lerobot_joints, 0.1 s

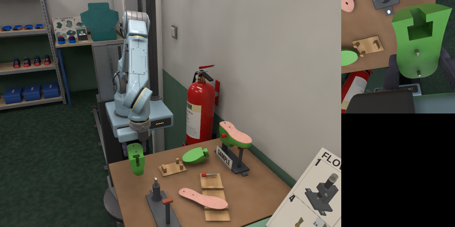R joints -3 35 -16 96 -3 59 -33, 587 -65 177, 1 1 -100, -2 -100 -1, 53. Torso joints 584. Camera 1311 -233 698, -83 31 -46, 36 93 -1
{"j1.pos": -3.4, "j2.pos": 34.9, "j3.pos": -15.7, "j4.pos": 96.4, "j5.pos": -3.0, "j6.pos": 58.7, "j7.pos": -32.6, "grip.pos": 73, "t1.pos": 583.9}

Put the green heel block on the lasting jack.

{"j1.pos": -2.6, "j2.pos": 35.5, "j3.pos": -15.8, "j4.pos": 92.4, "j5.pos": -4.5, "j6.pos": 62.6, "j7.pos": -33.8, "grip.pos": 60, "t1.pos": 583.9}
